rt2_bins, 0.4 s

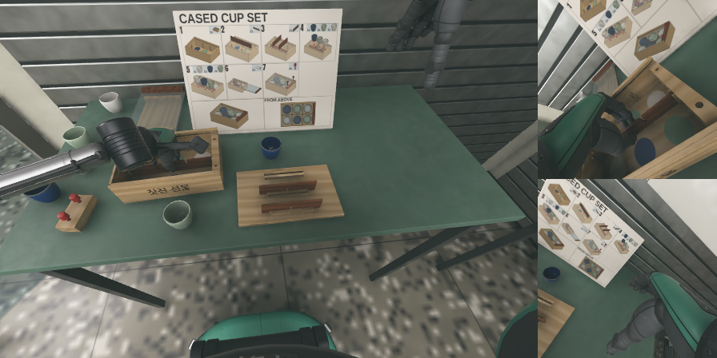R 477 -273 1091, 0 0 -100, 100 0 0, 96, tips 15 -12 123, 21 106 124, 4 106 125, -13 107 122, -28 104 102. L 521 186 836, 9 12 -99, -99 -4 -9, 10, tips 15 -34 124, 24 -60 125, 7 -60 125, -9 -41 59, -21 -39 55. Base. Camera 146 -9 1258, 58 -8 -81, -10 -99 2

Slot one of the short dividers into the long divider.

0 128 128 128 128 128 128 0 128 128 128 128 128 128 128 128 128 128 128 128 128 128 128 128 128 137 128 128 128 222 128 128 128 128 128 128 127 128 128 127 128 131 128 128 129 128 128 128
